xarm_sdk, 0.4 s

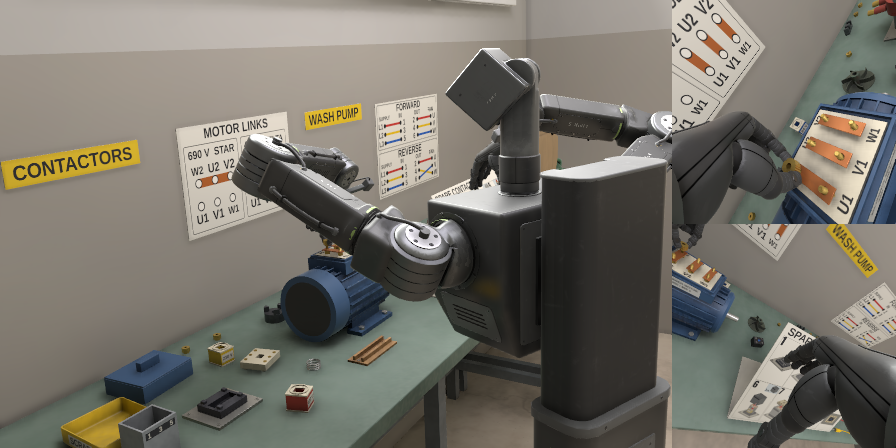R 382 -267 302, 0 0 -100, 100 0 0, 81, tips 13 -10 103, 18 89 104, 3 90 105, -11 90 102, -24 88 86. L 578 52 207, 0 0 -100, -100 7 0, 5, tips 13 -28 104, 13 -52 105, 6 -38 53, -9 -36 47, -18 -35 43. Base. Camera -687 822 599, 82 -52 -23, -55 -84 -7
right.set_servo_cartesian([381.8, -266.5, 301.8, -179.9, 0.0, 90.0])
right.set_gripper_position(850)
right.move_thumb(12.6, -10.4, 103.3)
right.move_index(17.7, 89.0, 104.3)
right.move_middle(3.3, 89.6, 105.3)
right.move_ring(-10.5, 89.9, 102.2)
right.move_little(-23.7, 87.9, 85.8)
left.set_servo_cartesian([578.2, 52.5, 207.5, 179.9, -0.1, -94.1])
left.set_gripper_position(51)
left.move_thumb(13.4, -27.6, 104.4)
left.move_index(13.5, -52.4, 104.8)
left.move_middle(5.6, -37.8, 52.9)
left.move_ring(-8.7, -35.9, 46.8)
left.move_little(-18.3, -35.1, 43.0)
base.move(0.0, 0.0, 0.0)

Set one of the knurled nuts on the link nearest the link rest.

right.set_servo_cartesian([381.9, -266.3, 301.8, -179.9, 0.1, 90.0])
left.set_servo_cartesian([578.3, 52.8, 202.4, 179.8, 0.0, -81.5])
left.set_gripper_position(0)
left.move_thumb(14.8, -39.7, 100.9)
left.move_index(14.7, -41.1, 100.8)
left.move_middle(5.7, -37.8, 52.9)
left.move_ring(-8.9, -35.3, 47.0)
left.move_little(-18.0, -35.1, 43.1)
